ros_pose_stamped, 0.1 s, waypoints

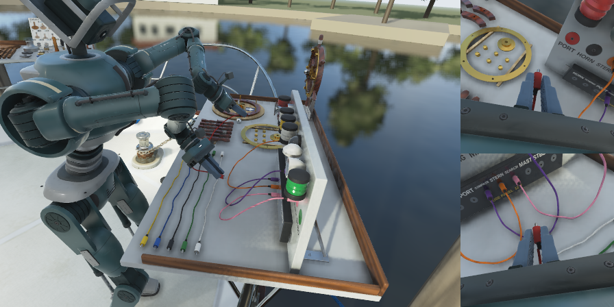R 432 -14 972, 75 -29 -59, -36 -93 0, 13. L 488 261 1080, 76 28 -59, 34 -94 0, 13. Base. Camera 516 -734 1494, -6 85 -52, 99 10 6
right_pose: {position: {x: 0.4320, y: -0.0137, z: 0.9716}, orientation: {x: 0.876, y: -0.163, z: 0.447, w: 0.084}}
right_gripper: {position: 0.0126}
left_pose: {position: {x: 0.4877, y: 0.2613, z: 1.0798}, orientation: {x: -0.877, y: -0.156, z: -0.447, w: 0.077}}
left_gripper: {position: 0.0126}
base: {forward: 0.0000, left: 0.0000, turn_left: 0.000}

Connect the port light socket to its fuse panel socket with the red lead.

right_pose: {position: {x: 0.4371, y: 0.0198, z: 0.9704}, orientation: {x: 0.885, y: -0.103, z: 0.452, w: 0.053}}
right_gripper: {position: 0.0005}
left_pose: {position: {x: 0.4982, y: 0.2547, z: 1.0861}, orientation: {x: -0.886, y: -0.096, z: -0.451, w: 0.047}}
left_gripper: {position: 0.0000}
base: {forward: -0.0005, left: 0.0000, turn_left: 0.000}
